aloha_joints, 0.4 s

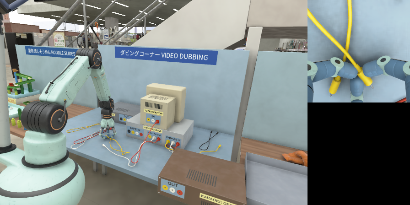R joints -12 44 104 -4 25 -86, 465 105 3, 0 0 -100, -20 98 0, 7, tips 0 -10 130, 12 7 131, -10 3 130. Torso joints 295. Base. Camera -439 -661 622, 86 41 -29, 44 -90 4
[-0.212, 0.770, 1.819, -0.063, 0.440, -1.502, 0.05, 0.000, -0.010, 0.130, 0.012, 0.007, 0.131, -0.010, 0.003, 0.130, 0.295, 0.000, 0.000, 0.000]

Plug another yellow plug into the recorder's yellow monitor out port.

[-0.153, 0.612, 1.946, 0.049, 0.372, -1.493, 0.00, 0.000, -0.005, 0.127, 0.002, 0.001, 0.124, -0.002, 0.001, 0.125, 0.295, 0.000, 0.000, 0.000]
